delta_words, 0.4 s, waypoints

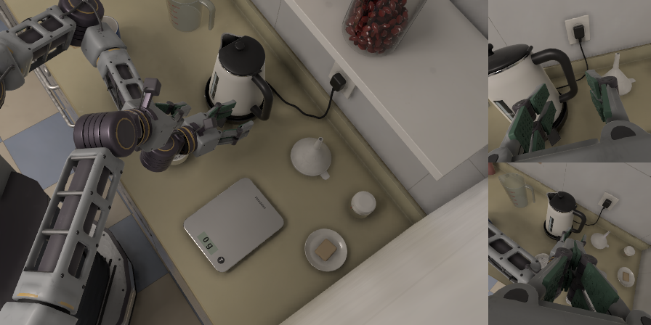R -53 905 450, 43 73 53, 78 0 -63, 0. L 76 1127 555, 76 36 54, 60 -6 -80, 59. Camera 1299, 8 93 36, 100 -8 0

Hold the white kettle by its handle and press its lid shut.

R right 0 L left 1 near 1 tipaway 0
